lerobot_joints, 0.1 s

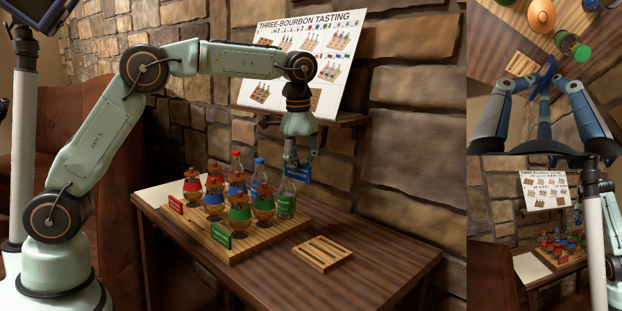R joints 31 19 67 9 80 -37, 487 -254 213, 10 0 -100, 99 10 10, 3, tips 0 -15 146, 6 4 146, -5 4 146. Torso joints 157. Base. Camera -148 -772 486, 60 75 -29, 78 -63 -1
{"j1.pos": 30.6, "j2.pos": 19.1, "j3.pos": 67.1, "j4.pos": 8.8, "j5.pos": 79.6, "j6.pos": -36.9, "grip.pos": 2, "thumb_x.pos": 0.0, "thumb_y.pos": -15.5, "thumb_z.pos": 146.3, "index_x.pos": 6.1, "index_y.pos": 3.8, "index_z.pos": 146.0, "middle_x.pos": -5.4, "middle_y.pos": 3.7, "middle_z.pos": 146.4, "t1.pos": 157.0, "forward.pos": 0.0, "left.pos": 0.0, "turn_left.pos": 0.0}

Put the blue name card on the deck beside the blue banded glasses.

{"j1.pos": 28.0, "j2.pos": 11.6, "j3.pos": 76.6, "j4.pos": 8.2, "j5.pos": 77.7, "j6.pos": -34.8, "grip.pos": 0, "thumb_x.pos": 0.0, "thumb_y.pos": -4.9, "thumb_z.pos": 141.3, "index_x.pos": -5.0, "index_y.pos": -2.7, "index_z.pos": 138.6, "middle_x.pos": 6.5, "middle_y.pos": -3.9, "middle_z.pos": 138.1, "t1.pos": 156.9, "forward.pos": 0.0, "left.pos": 0.0, "turn_left.pos": 0.0}
